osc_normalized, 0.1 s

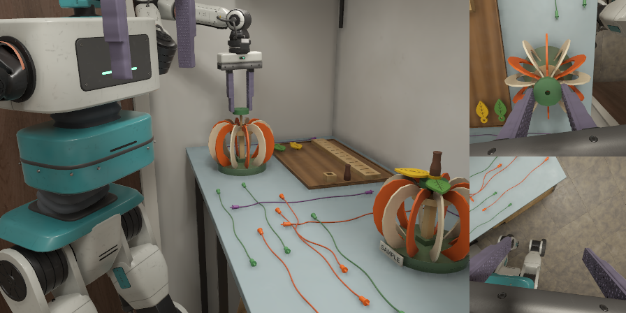R 397 -191 404, 0 0 -100, 0 -100 0, 128. L 154 507 199, 0 0 -100, -68 -73 0, 47. Base. Camera 770 -661 459, -46 84 -30, 88 47 -2

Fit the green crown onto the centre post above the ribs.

[0.000, 0.000, 0.000, 0.000, 0.000, 0.000, -1.00, 0.001, 0.000, -0.014, 0.000, 0.000, 0.000, 0.42, 0.000, 0.000, 0.000]
